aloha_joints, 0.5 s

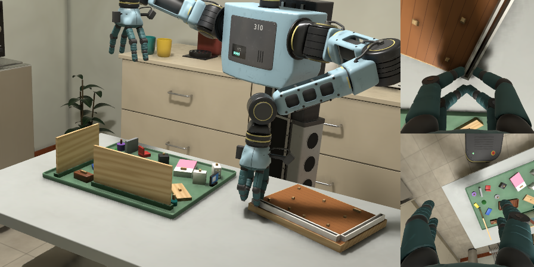R joints 119 51 -99 107 -69 98 146, 432 -196 294, 0 0 -100, 0 100 0, 112, tips 19 -66 131, 19 66 131, -19 66 131, -19 -66 131. L joints 99 75 -122 112 -101 66 70, 418 351 34, 6 4 -100, 86 50 7, 10, tips 17 15 131, 19 -11 129, -19 -6 128, -19 4 128. Torso joints 706. Base. Camera 1306 1187 577, -62 -72 -31, -77 63 6
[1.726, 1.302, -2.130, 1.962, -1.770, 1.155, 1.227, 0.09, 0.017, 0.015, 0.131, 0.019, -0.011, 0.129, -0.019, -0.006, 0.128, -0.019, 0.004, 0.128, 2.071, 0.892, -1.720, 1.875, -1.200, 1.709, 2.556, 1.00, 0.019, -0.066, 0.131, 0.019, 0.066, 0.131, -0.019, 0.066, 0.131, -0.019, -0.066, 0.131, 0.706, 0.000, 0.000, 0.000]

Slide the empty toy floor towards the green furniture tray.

[1.689, 1.105, -2.088, 1.868, -1.724, 1.146, 1.330, 0.00, 0.019, -0.012, 0.116, 0.019, 0.022, 0.107, -0.019, 0.021, 0.109, -0.019, -0.023, 0.108, 2.069, 0.893, -1.722, 1.868, -1.202, 1.709, 2.548, 1.00, 0.019, -0.066, 0.131, 0.019, 0.066, 0.131, -0.019, 0.066, 0.131, -0.019, -0.066, 0.131, 0.706, 0.000, 0.000, 0.001]
